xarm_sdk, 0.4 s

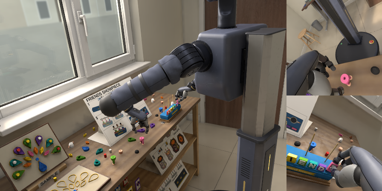R 504 -172 812, 17 19 -97, 97 11 20, 0, tips 18 55 117, 21 68 125, 6 36 72, -9 33 68, -20 34 62. L 389 250 813, 0 0 -100, 75 67 0, 27, tips 15 -18 124, 15 -76 125, 6 -44 74, -10 -40 66, -21 -39 60. Base. Camera -518 847 1443, 76 -54 -36, -60 -79 -10
right.set_servo_cartesian([504.1, -172.4, 812.0, 168.5, -9.4, 98.4])
right.set_gripper_position(0)
right.move_thumb(18.2, 55.4, 116.6)
right.move_index(20.8, 68.5, 125.5)
right.move_middle(5.7, 36.2, 71.7)
right.move_ring(-9.3, 32.8, 67.6)
right.move_little(-19.6, 33.7, 61.9)
left.set_servo_cartesian([388.9, 250.4, 812.7, 180.0, 0.0, 131.7])
left.set_gripper_position(238)
left.move_thumb(15.1, -17.9, 124.3)
left.move_index(15.2, -76.0, 125.5)
left.move_middle(6.3, -43.6, 74.1)
left.move_ring(-9.7, -39.7, 66.4)
left.move_little(-21.3, -38.7, 59.8)
base.move(0.0, 0.0, 0.0)

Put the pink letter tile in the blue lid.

right.set_servo_cartesian([506.9, -174.0, 804.2, 166.5, -12.1, 99.2])
right.move_thumb(18.7, 60.2, 114.0)
right.move_index(20.5, 64.3, 124.5)
right.move_middle(5.8, 36.3, 72.6)
right.move_ring(-9.7, 33.0, 66.8)
right.move_little(-18.5, 34.5, 61.7)
left.set_servo_cartesian([388.9, 250.4, 812.9, 180.0, -0.1, 131.7])
left.set_gripper_position(233)
left.move_thumb(15.5, -18.1, 124.5)
left.move_middle(6.3, -43.2, 74.5)
left.move_ring(-9.8, -39.5, 66.5)
left.move_little(-21.1, -38.8, 59.7)
